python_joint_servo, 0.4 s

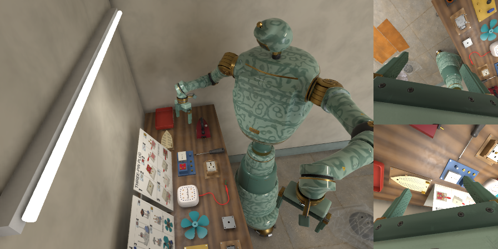R joints -32 37 37 129 97 -122 51, 234 -444 1075, 18 9 -98, 11 99 11, 110. L joints 105 42 -95 62 139 -122 62, 548 364 1314, 0 0 -100, 0 -100 0, 110. Torso joints 536. Base. Camera 969 378 2037, -50 -54 -68, -66 74 -11
right.servo_j([-0.552, 0.643, 0.639, 2.257, 1.691, -2.121, 0.884])
right.gripper.move(0.110)
left.servo_j([1.831, 0.742, -1.654, 1.077, 2.427, -2.136, 1.076])
left.gripper.move(0.110)
torso.move(0.536)
base.move(0.000, 0.000, 0.000)

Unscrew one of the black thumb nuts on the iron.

right.servo_j([-0.621, 0.659, 0.580, 2.254, 1.658, -2.251, 0.938])
left.servo_j([1.830, 0.742, -1.654, 1.077, 2.426, -2.135, 1.075])
